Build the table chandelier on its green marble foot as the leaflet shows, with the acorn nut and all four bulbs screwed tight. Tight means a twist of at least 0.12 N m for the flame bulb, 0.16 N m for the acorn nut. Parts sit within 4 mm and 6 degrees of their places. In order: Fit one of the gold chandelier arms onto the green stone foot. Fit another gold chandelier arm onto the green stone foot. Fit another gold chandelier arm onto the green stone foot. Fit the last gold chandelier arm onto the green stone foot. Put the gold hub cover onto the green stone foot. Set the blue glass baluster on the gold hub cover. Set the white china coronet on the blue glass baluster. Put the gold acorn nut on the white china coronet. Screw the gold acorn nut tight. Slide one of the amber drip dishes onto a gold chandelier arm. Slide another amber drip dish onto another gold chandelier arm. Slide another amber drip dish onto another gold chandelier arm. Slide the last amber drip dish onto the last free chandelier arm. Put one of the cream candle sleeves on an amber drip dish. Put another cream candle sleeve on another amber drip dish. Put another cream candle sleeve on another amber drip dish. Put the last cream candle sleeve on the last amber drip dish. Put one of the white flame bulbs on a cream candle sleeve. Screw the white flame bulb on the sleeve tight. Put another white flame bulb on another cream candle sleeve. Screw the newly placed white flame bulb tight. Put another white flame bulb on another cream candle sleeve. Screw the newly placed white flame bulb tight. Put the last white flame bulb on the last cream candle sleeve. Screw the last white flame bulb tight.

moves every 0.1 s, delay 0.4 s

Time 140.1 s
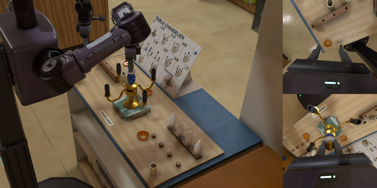C539 R488744599500600500502500600027e493652528 L428756670500600500502500400062e357669669

R501500498500552499500e500502502
R501500498500552500500e499500503
R501500498500552500500
R501500497500552499500e499501502
R501500497500552499500e499501502
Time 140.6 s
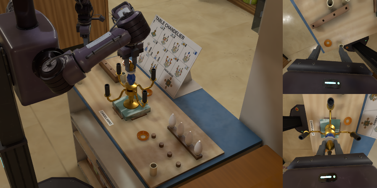C539 R488744600500600500580500561027e493652528 L428756670500600500502500400062e357669669

R501500497500550500500e500501501
R501500498500548500500e500501502
R501500498500540499500
R501500498500528500500
R501500498500516500500
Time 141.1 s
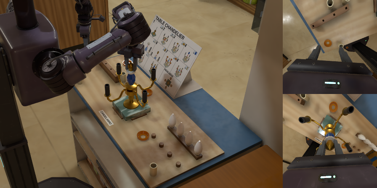C539 R488744600500600499591500458027e493652528 L428756670500600500502500400062e357669669

R501500498
hold
hold
R500500498501501499514
hold
